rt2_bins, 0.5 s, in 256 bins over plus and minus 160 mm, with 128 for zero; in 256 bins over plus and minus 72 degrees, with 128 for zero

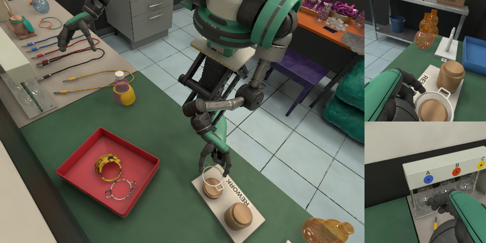R 542 -330 229, 42 49 -76, 76 -65 0, 96, tips 15 -12 123, 21 106 124, 4 107 125, -12 107 122, -28 105 102. L 513 346 94, 60 37 -71, 52 -85 0, 44, tips 15 -7 124, 15 -87 125, 6 -45 64, -10 -42 58, -22 -41 52. Base. Camera 821 394 711, -50 -33 -80, -66 75 10

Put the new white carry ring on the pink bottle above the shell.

0 128 128 128 128 128 128 0 128 128 128 128 128 128 128 128 128 128 128 128 128 128 128 115 51 145 128 129 97 179 128 128 128 128 128 128 128 128 128 128 128 128 128 128 128 128 128 128
